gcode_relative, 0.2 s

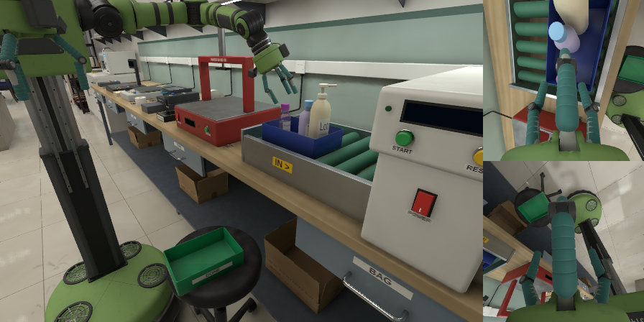R 476 10 1142, 0 0 -100, 0 -100 0, 102. L 473 607 1066, 39 31 -87, 52 -85 -7, 66. Camera 1021 15 1205, -73 54 -42, 61 79 -3

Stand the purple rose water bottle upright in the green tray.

T2 G91 G1 X-10.0 Y-2.0 Z-0.2 A-3.8 B-2.1 C6.5 S65.9
